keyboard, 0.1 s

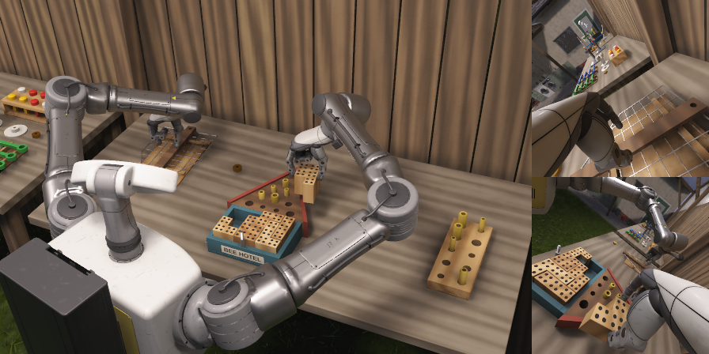R 60 1043 1409, -1 100 0, -93 -1 37, 35, tips 13 15 134, 17 83 135, 7 49 68, -11 47 60. L -348 1118 1697, 0 100 0, 95 0 -32, 25, tips 14 -22 134, 17 -79 136, 6 -47 80, -11 -44 71. Base. Camera 1188, -3 60 80, 100 4 0

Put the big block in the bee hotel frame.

R> a8 r2 s2 q4 x15
